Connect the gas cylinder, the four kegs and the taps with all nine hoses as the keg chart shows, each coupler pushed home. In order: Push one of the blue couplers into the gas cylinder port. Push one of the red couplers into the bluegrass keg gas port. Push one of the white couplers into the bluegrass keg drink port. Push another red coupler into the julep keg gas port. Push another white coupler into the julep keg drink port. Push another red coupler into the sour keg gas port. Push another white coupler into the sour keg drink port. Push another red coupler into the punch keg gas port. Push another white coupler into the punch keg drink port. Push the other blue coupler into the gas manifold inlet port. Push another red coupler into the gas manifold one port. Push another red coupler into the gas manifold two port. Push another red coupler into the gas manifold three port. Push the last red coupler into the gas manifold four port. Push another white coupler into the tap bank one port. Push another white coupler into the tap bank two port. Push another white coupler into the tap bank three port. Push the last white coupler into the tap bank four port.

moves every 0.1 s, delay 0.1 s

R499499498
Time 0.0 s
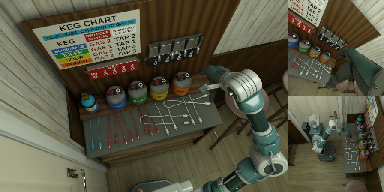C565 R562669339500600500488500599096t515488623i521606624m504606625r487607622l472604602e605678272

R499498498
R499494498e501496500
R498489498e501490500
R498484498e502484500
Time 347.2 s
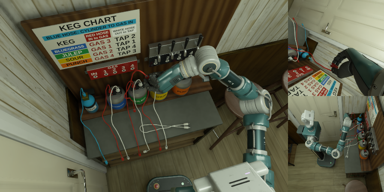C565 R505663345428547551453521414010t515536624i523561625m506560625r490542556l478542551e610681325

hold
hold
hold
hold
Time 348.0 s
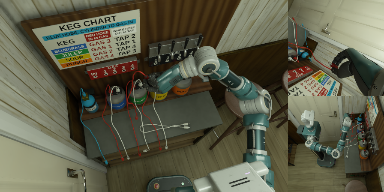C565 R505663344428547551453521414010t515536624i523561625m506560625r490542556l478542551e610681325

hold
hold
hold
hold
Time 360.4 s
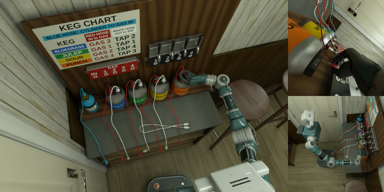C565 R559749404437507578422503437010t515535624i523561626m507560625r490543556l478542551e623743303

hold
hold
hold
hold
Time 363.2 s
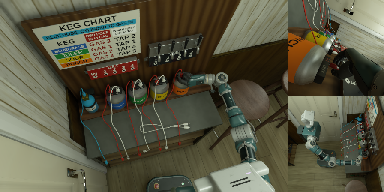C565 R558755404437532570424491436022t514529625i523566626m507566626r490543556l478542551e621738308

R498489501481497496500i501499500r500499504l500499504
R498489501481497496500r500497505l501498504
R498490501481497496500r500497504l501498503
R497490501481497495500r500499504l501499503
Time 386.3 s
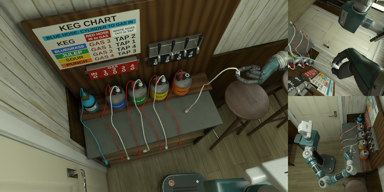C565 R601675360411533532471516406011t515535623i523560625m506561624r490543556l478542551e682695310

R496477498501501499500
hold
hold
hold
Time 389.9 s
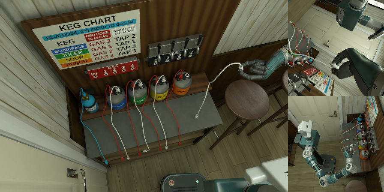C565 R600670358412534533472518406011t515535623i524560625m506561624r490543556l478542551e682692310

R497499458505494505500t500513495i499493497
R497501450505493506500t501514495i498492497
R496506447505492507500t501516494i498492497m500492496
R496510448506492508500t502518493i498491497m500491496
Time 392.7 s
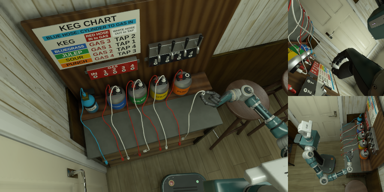C565 R579739368413491548452502412010t515535624i524560626m506561624r490543556l478542551e673738298

R482496548496512503500
R483496548496513502500
R484499548497515502500
R486502547498516501500
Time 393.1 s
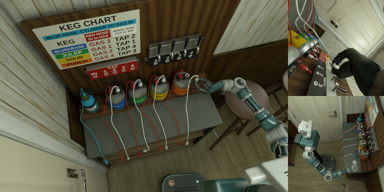C565 R572738392424491565435495424010t515535624i524560626m506561624r490543556l478542551e661738307

R488512544499516501500
R491521539500515500500
R494528525500511500500
R497527512500506500500
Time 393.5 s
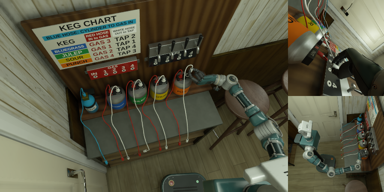C565 R569747406436491577424494436010t515535624i524559626m506561624r490543556l478542551e650740311

R499518502500503500500
R499506500t502513496i498493497m500493497
hold
hold
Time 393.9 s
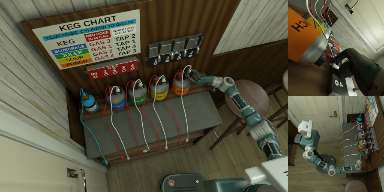C565 R570751407438491578422494437011t515534624i523560625m507561624r490543556l478542551e647742310

hold
hold
hold
hold
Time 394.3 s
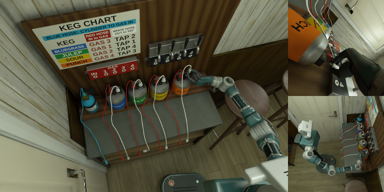C565 R569751407438491578422494437011t515534624i523560625m507561624r490543556l478542551e647742310

hold
hold
hold
hold
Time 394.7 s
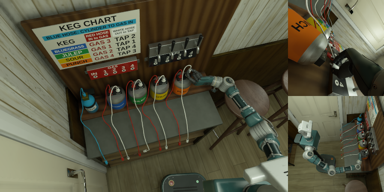C565 R569751407438491578422494437011t515534624i523560625m507561624r490543556l478542551e647742310

hold
hold
hold
hold
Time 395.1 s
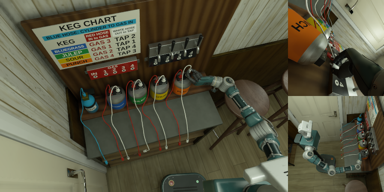C565 R569751407438491578422494437011t515534624i523560625m507561624r490543556l478542551e647742310

R498503498500500499500
R498506498
R497508498500500499500
R497508499500500499500
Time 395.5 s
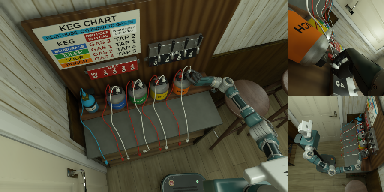C565 R569753407438492578422495437011t515534624i523560625m507561624r490543556l478542551e647742310

R498508499
R499508499t501514495i500494498m499494497
R499508498
R499508498
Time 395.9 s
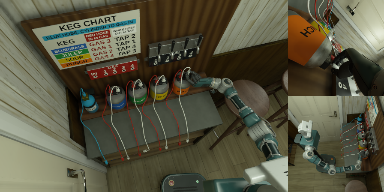C565 R569756407438492578422495437011t516534624i524560625m506561624r490543556l478542551e645743310

R499508498499500501500
R499508499
Rt502515495i499493498m500493497
R499504499499500500500t504517494i499492498m500491497
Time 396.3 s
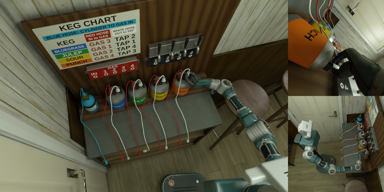C565 R569759407438492578423494437011t514534624i524559625m506561624r490543556l478542551e643743310

Rt504520493i498491497m500490496
Rt504521492
Rm499490495
hold
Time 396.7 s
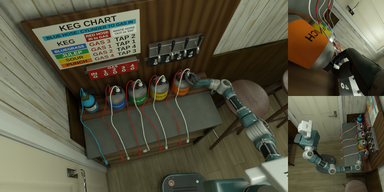C565 R569759407437492578423493437010t514535624i523559625m507561624r490543556l478542551e643743311

hold
hold
hold
Rt503514495i499494498m500494497
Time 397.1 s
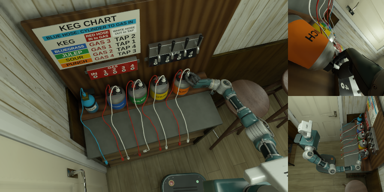C565 R569759407437492578423493437010t514535624i523559625m506561624r490543556l478542551e643743311

Rt501503499i500499499m500498499
Rt500499500i500501500m500501500
Rt500499500i500501500m500501500
Rt500498500i500502500m500502500
Ri500502500m500502500
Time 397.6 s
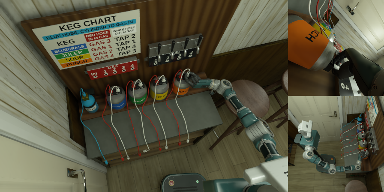C565 R569759407438493578423493437015t513532624i523561625m506563624r490543556l478542551e643743310

Ri500502500
hold
Rm500499500
Ri500501500m500497500
R499497498498500499500
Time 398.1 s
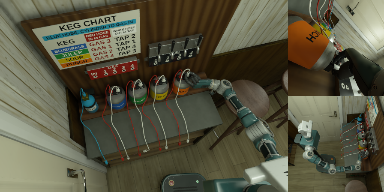C565 R569760407438493578423493437017t513531624i523563625m506563624r490543556l478542551e643743310

R499494499493499497500
R500491499487497494500
R500490500483496492500
R500490500482496492500i500499500
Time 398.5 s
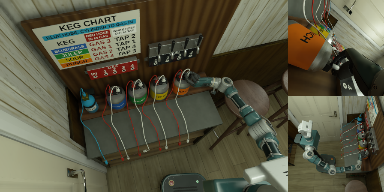C565 R569757407435513575424487436017t513531624i523563625m506562624r490543556l478542551e647738313

R499490500482496492500
R498490500482496492500m500499499
R499490500482496492500
R499490500482496492500t501498500i500502500m500502500r500498504l501498502
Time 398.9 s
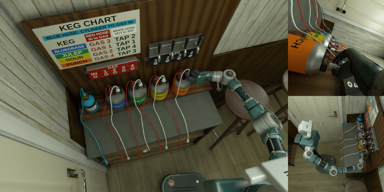C565 R569754407434538565426478436016t513531624i523562625m506561623r490543556l478542551e648728319

R498490500482497491500i501502500m500503501r500499504l500499503
R497490500482497491500r500498507l500499504
R498490500482496492500m500502501l500499503
R499492501484496493500m500501501r500500504l501497504
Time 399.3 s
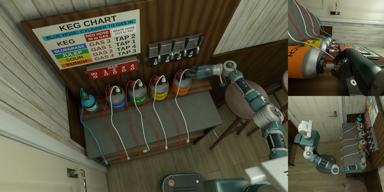C565 R569752408436560549426470439020t514529624i524564625m506564624r490540563l478540555e642718325

R498495500491498496500t501499501r500500502l501498503
R498497498r500500502l501499503
R500499497
Rr500500501
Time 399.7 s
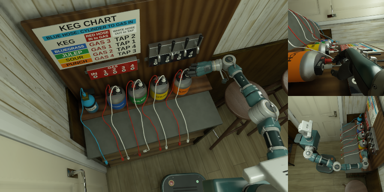C565 R568751408437563545426469440021t515528625i524564625m506565625r490541565l479538559e638714327

Rl500501501
hold
hold
R499499497t500506499i500496500m500495500
R499498496t500506500
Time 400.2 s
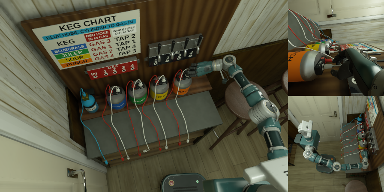C565 R568751408437563545426469440021t515528625i524564625m506564625r490541566l479539560e638714326

R500498496t500506500i500495500m500495500
R500498496t500504500i500495500m500495500
Rt500505500i500495500m500495500
Rt500505500i500495500m500495500
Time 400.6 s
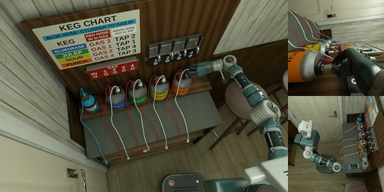C565 R569750407437563545426469440008t515535625i524558625m506558625r490541566l479539560e639715326

Rt500505500i500495500m500495500
R499500498t500500499i500495500m500495500
R501502498t500500499i500499499m500494499
R502504498i499500499m500493499
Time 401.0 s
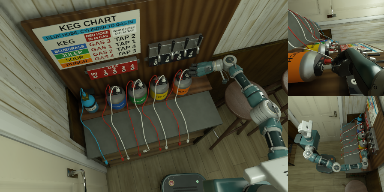C565 R569751407437563545426469440002t514536625i524553626m506553626r490541566l479539560e639715326

R502506498i499500499m500496499
R500508498t502508498i499495499m500497498l500500499
R499510498t502509498r500500498l500500498
R499512499499500499500r500500497l500500497
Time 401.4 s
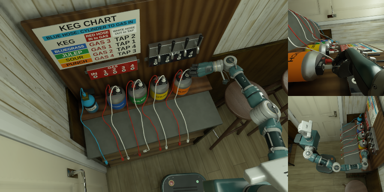C565 R569752407437563545426469440000t513537624i524554625m506551625r490541566l479539559e638715326

R501514500
R501516500i499494498r500500498
R501516500l500501499
R501513500
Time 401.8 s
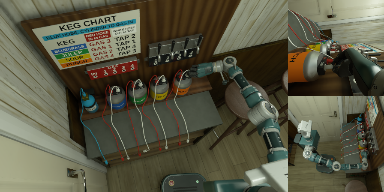C565 R569753407436563545427468440000t512539624i524555626m507551625r490541562l478540556e636715326

R501511500
R500508499
R500504499
R500501498
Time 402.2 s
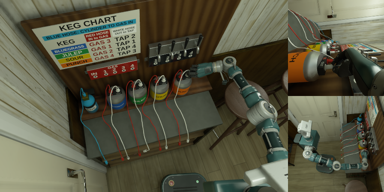C565 R569753407436563544427468440000t512539624i525555626m507551625r490541562l478540556e636715326

R500500498
hold
R500501498
hold
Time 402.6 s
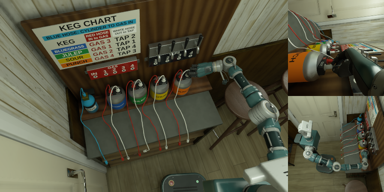C565 R569753407437564544426469440000t513538624i525555626m507551625r490541562l478540556e638715326

hold
Rt502502499i499498499m500501499l501499501
Rt502494500i500506500m500510500r500500502l500500502
R500501499t502489500i500511500m500515500l500500502
Rt502488500i500513499m500515500l500500502
Ri499510499m499510500r500500502
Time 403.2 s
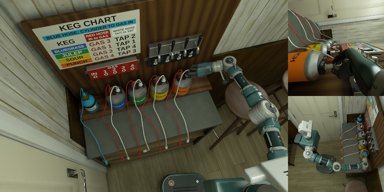C565 R570753408437564544426469440020t515529624i525564626m507565625r490541564l478540558e637715326

Rt500497500i499504500m500503500
Ri499500500r500500502l500499501
Rm500499500
Ri500499500
R499498497
R504498492
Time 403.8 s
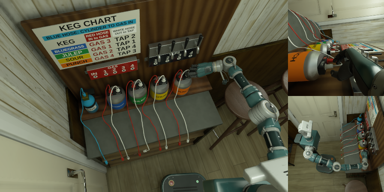C565 R569753407437564545426469440026t515526624i524568625m506567625r490540566l478539559e638715326

R510498485
R520498477
R526496471
R532495467
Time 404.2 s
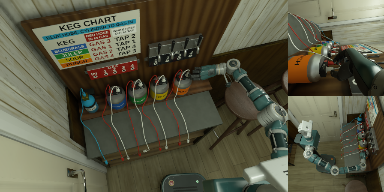C565 R578752398438564545426469441026t515526624i524567625m506567625r490540566l478539560e655718321

R534494465e551500477
R534493465
R533493468
R527494474
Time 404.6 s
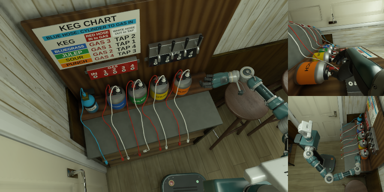C565 R591750386438564545426469441026t515526624i524567625m506567625r490540566l478539560e675718310

R520496480
R510498489
R503499496
hold
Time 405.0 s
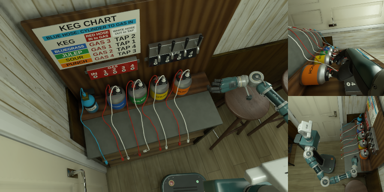C565 R597749381437564545426469440026t515526624i524567625m506567625r490540566l478539560e681717305

hold
R499499498 B500501500
B499506503
B497514507
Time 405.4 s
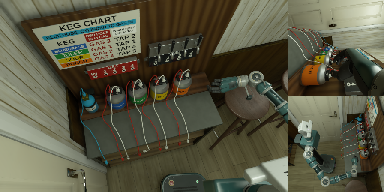C565 R596749381437564545426469440026t515526624i524567625m506567625r490540566l478539560e680717305

B494526513
R496499498 B491536519
B488546524
B486554528
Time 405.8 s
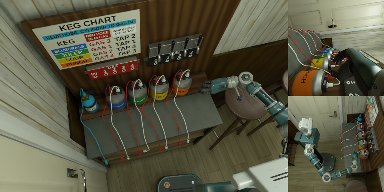C565 R571749376435564541430469436026t515526624i524567625m506567625r490540566l478539560e663717306

B485560531
B483564534
B482567536
B482569537
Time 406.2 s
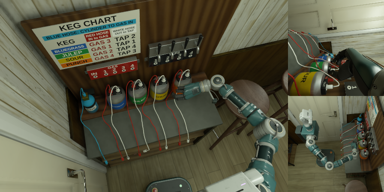C565 R535749367431564535436469430026t515526624i524567625m506567625r490540566l478539560e630717304

B482569536
B482566535
B483562533
B486557530
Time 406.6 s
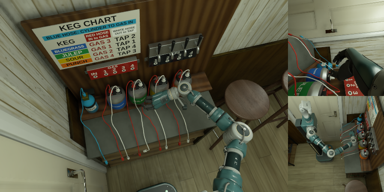C565 R495749352428564528443469424026t515526624i524567625m506567625r490540566l478539560e595717299

B488550526
B490541522
B492531517
B495521511
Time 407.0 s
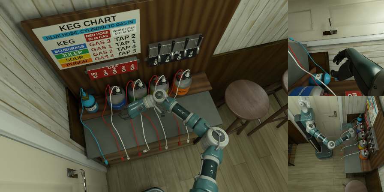C565 R467749339427564523448469420026t515526624i524567625m506567625r490540566l478539560e573717294

B497511505
hold
hold
hold
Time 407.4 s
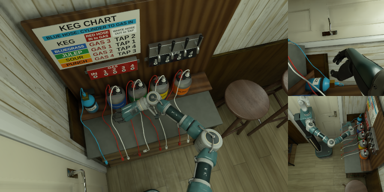C565 R466749338426564523449469420026t515526624i524567625m506567625r490540566l478539560e570717293

hold
hold
hold
hold
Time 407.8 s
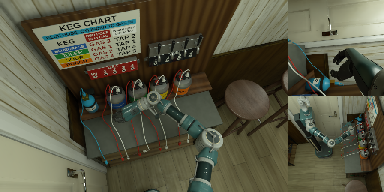C565 R466749338426564522449469420026t515526624i524567625m506567625r490540566l478539560e570717294

hold
R500503487503497498500t500497500i500502500m500503500
R499507473507494496500
R499511460510491494500t500498500i500502500
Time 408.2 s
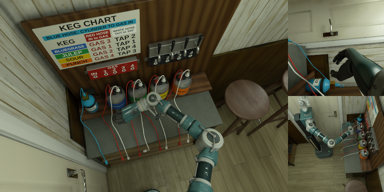C565 R466750334427565522451474417030t515524624i524569625m506569625r490540566l478539560e572717293

R499513454511489493500
R498516450512489492500
R497518449512489492500
R497520449511490492500
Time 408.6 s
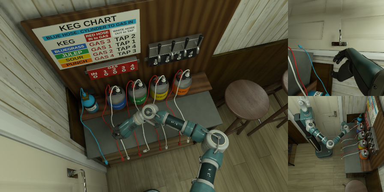C565 R465758312432569523464496407031t515524624i524570625m506570625r490540566l478539560e576715291

R497522450509491492500
R496525452508493493500
R495528454506495494500
R494533456503498494500
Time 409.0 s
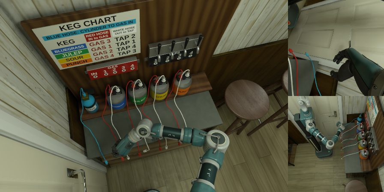C565 R463767295436573525472508404031t515524624i524570625m506570625r490540566l478539560e576715291

R493537461501502495500
R491540470497507497500
R490542478493511499500
R490541487491514500500
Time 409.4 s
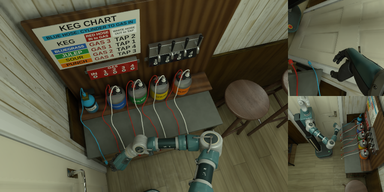C565 R460784283442577527465506407031t515524624i524570625m506570625r490540566l478539560e571722291

R490538493490516501500
R489538497490516502500
R487539498490516502500e490525490
R485542500490516502500e486528489
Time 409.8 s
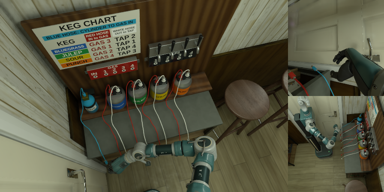C565 R455802282447580528442490419031t515524624i524570625m506570625r490540566l478539560e568732287

R483544502490515502500
R480545504491514502500
R479543506493512501500
R481536507495509501500
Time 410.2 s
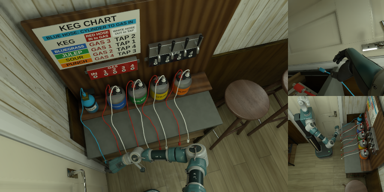C565 R447821284450582527429479433031t515524624i524570625m506570625r490540566l478539560e559746280

R485527506497506501500
R492514503
R497504500500501500500
R499499499500500500500
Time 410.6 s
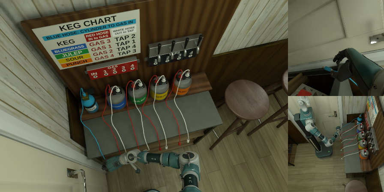C565 R444826286450582528427477436031t515524624i524570625m506570625r490540566l478539560e555753275

R499499499
hold
R499501499
R495507501499499498500
R491513504498498497500
